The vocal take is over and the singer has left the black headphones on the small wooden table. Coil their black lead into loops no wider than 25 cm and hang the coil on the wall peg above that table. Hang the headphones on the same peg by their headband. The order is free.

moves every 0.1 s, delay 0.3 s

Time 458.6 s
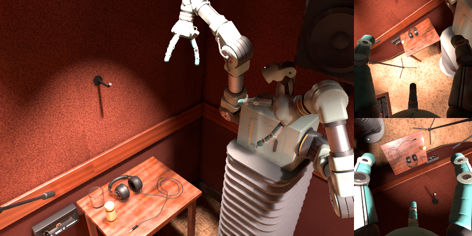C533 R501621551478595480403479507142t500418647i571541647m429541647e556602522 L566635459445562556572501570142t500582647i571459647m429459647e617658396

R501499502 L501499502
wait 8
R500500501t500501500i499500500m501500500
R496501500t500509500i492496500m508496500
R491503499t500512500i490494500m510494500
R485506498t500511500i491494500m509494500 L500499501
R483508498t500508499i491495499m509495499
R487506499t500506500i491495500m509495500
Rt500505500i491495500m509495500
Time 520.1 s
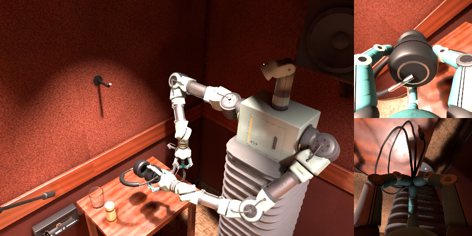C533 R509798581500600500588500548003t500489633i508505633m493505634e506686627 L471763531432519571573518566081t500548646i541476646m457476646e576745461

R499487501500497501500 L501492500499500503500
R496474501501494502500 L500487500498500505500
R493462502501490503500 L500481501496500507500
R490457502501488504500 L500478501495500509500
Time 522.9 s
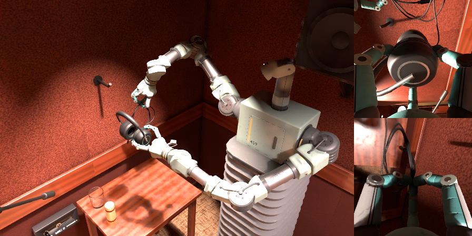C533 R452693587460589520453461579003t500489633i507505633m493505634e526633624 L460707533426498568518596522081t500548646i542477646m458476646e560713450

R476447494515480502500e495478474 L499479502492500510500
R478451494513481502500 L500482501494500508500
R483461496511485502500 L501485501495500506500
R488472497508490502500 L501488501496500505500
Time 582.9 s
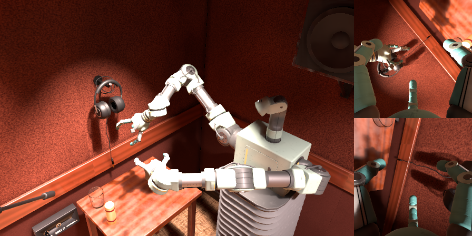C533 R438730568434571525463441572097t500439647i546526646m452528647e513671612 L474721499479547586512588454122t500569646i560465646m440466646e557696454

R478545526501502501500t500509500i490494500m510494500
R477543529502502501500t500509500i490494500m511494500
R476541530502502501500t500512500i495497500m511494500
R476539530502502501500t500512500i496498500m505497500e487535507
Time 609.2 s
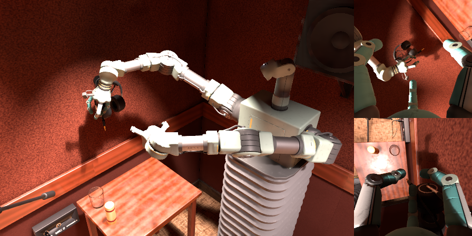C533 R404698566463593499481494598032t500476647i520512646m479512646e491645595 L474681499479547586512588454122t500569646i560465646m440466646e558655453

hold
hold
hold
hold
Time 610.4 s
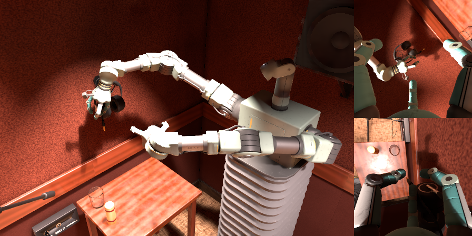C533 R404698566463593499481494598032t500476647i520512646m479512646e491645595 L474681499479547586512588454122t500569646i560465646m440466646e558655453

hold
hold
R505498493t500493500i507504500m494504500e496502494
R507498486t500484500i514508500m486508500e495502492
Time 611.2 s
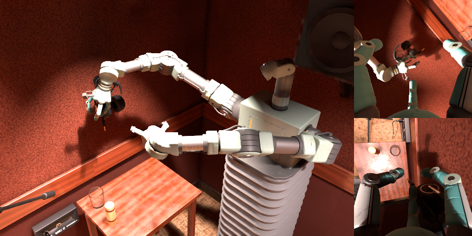C533 R405698563463593499481494598053t500465647i529517647m471517647e491645594 L474681499479547586512588454122t500569646i560465646m440466646e558655453

R520491476499503503500
R527487474499505505500
R536484475499506506500
R542484480499506506500
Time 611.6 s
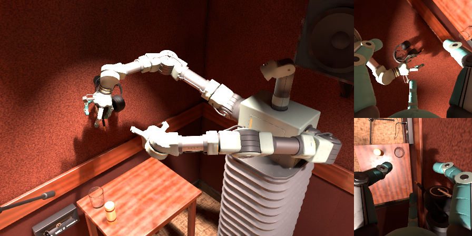C533 R408697555462592499482493598087t500448647i544526647m455526647e492642593 L474681499479547586512588454122t500569646i560465646m440466646e558655453

R547487494499506506500e516492521
R549490508499506506500e519498530
R549493520499505505500e521504537
R549494525499505504500e523507537
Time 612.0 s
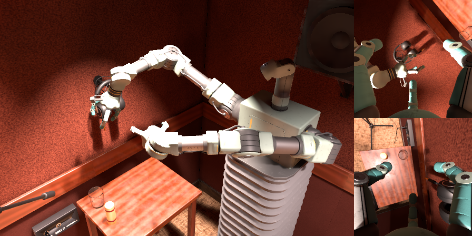C533 R420692546455589501489493599088t500448647i545526647m455526646e498636597 L474681499479547586511588454122t500569646i560465646m440466646e558655453

R549495526499504504500
R549496526500505504500
R548495526500504504500
R546495525500504503500
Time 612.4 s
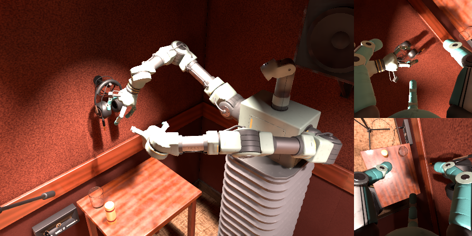C533 R437690553449586503497495600088t500448647i545526647m455526646e507638613 L474681499479547586511588454122t500569646i560465646m440466646e557656454

R539496521500504503500
R530497516
R517497509
R507498504
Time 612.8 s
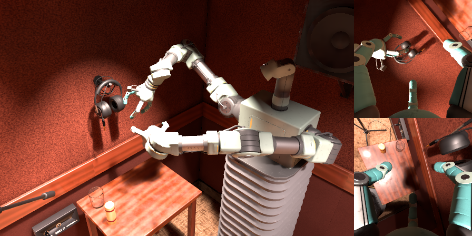C533 R454689562444583505502496600088t500448647i545526647m455526646e518640624 L474681499479547586511588454122t500569646i560465646m440466646e557656453

hold
hold
hold
hold
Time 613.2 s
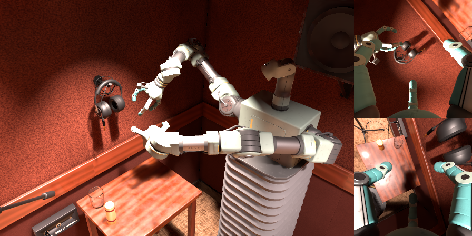C533 R460688565443582506504495600088t500448647i545526647m455526646e522640626 L474681499479547586512588454122t500569646i560465646m440466646e557656454

hold
hold
hold
hold
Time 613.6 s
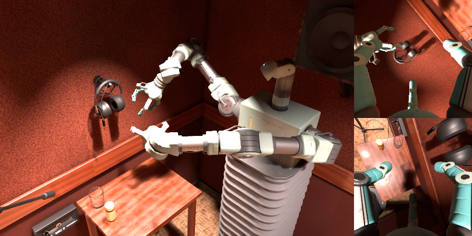C533 R459688565444582506504495600088t500448647i545526647m455526646e522640626 L474681499479547586512588454122t500569646i560465646m440466646e557656454

hold
hold
hold
hold
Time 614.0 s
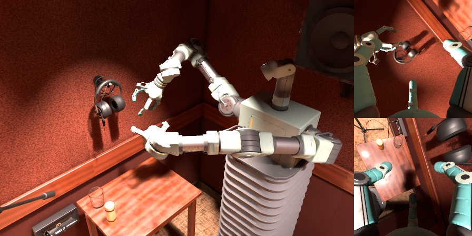C533 R459688565444582506504495600088t500448647i545526647m455526646e522640626 L474681499479547586512588454122t500569646i560465646m440466646e557656454

hold
hold
hold
hold
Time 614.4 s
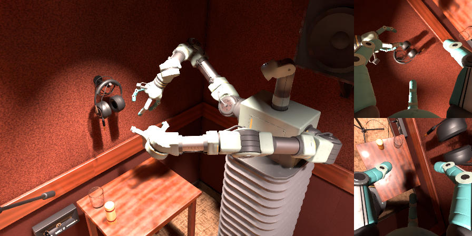C533 R459688565444582506504495600088t500448647i545526647m455526646e522640626 L474681499479547586512588454122t500569646i560465646m440466646e557656454

done
